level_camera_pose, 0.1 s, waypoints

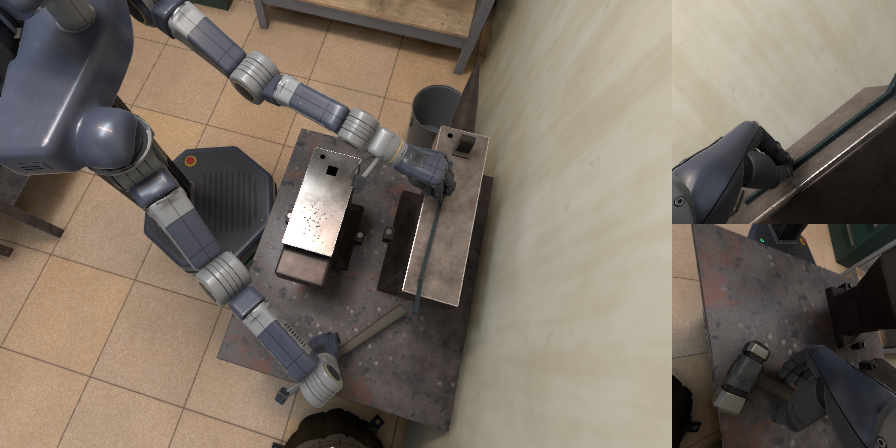R -16 1083 -7, 32 92 -23, -35 34 87, 39, tips 15 20 124, 21 74 125, 4 74 125, -12 74 122, -28 76 109. L 230 798 339, 50 84 -22, -76 55 35, 0, tips 14 -42 124, 21 -50 125, 4 -52 125, -12 -46 121, -28 -49 109. Camera 1646, 0 95 32, 100 0 0
R496771248532592477465534587039t500500500i500500500m500500500r500500500l500500500 L558699335550584478424555535000t500500500i500500500m500500500r500500500l500500500

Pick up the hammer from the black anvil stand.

R496776248532592477464534587031t500508499i500497500m500498500r500499500l500499500 L558700335550584478423554535000t502492497i499502498m500501499r500501500
